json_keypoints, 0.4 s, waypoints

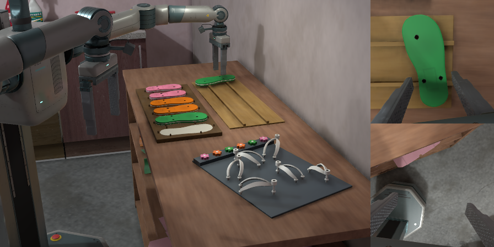R 473 -291 250, 0 0 -100, 0 -100 0, 128. L 506 813 68, 0 0 -100, -63 78 0, 73. Base. Camera 1076 -1412 753, -29 88 -38, 95 31 -3
{"right": {"points": [473.8, -290.5, 370.4, 473.5, -216.5, 250.4, 473.5, -364.5, 250.4]}, "left": {"points": [505.8, 812.5, 188.2, 476.4, 848.7, 68.3, 534.7, 776.7, 68.1]}, "base": [0.0, 0.0, 0.000]}

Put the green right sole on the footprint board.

{"right": {"points": [474.0, -290.6, 370.2, 473.7, -216.6, 250.2, 473.7, -364.6, 250.3]}, "left": {"points": [505.7, 812.3, 151.2, 476.2, 848.5, 31.4, 534.6, 776.5, 31.1]}}
